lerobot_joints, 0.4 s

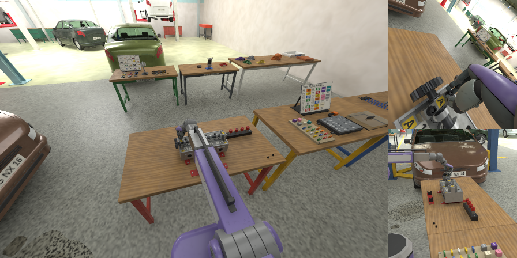R joints -2 87 125 17 -53 -29, 751 77 187, 0 0 -100, 91 41 0, 9, tips 15 36 122, 24 59 122, 6 61 123, -9 31 78, -18 32 70. Torso joints 697. Base. Camera 38 151 905, 72 -18 -67, -25 -97 0
{"j1.pos": -1.6, "j2.pos": 87.1, "j3.pos": 124.5, "j4.pos": 16.8, "j5.pos": -53.3, "j6.pos": -28.7, "grip.pos": 10, "thumb_x.pos": 15.4, "thumb_y.pos": 35.6, "thumb_z.pos": 121.9, "index_x.pos": 24.0, "index_y.pos": 58.5, "index_z.pos": 122.1, "middle_x.pos": 6.4, "middle_y.pos": 60.8, "middle_z.pos": 123.2, "ring_x.pos": -8.5, "ring_y.pos": 31.1, "ring_z.pos": 78.5, "little_x.pos": -17.7, "little_y.pos": 32.1, "little_z.pos": 70.0, "t1.pos": 697.4, "forward.pos": 0.0, "left.pos": 0.0, "turn_left.pos": 0.0}

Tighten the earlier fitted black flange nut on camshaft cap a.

{"j1.pos": -5.3, "j2.pos": 87.1, "j3.pos": 112.1, "j4.pos": -1.4, "j5.pos": -50.0, "j6.pos": 2.3, "grip.pos": 0, "thumb_x.pos": 17.4, "thumb_y.pos": 57.9, "thumb_z.pos": 112.4, "index_x.pos": 21.5, "index_y.pos": 48.7, "index_z.pos": 118.6, "middle_x.pos": 5.6, "middle_y.pos": 47.1, "middle_z.pos": 117.3, "ring_x.pos": -8.5, "ring_y.pos": 30.0, "ring_z.pos": 73.3, "little_x.pos": -15.8, "little_y.pos": 30.8, "little_z.pos": 64.8, "t1.pos": 697.4, "forward.pos": 0.0, "left.pos": 0.0, "turn_left.pos": 0.0}
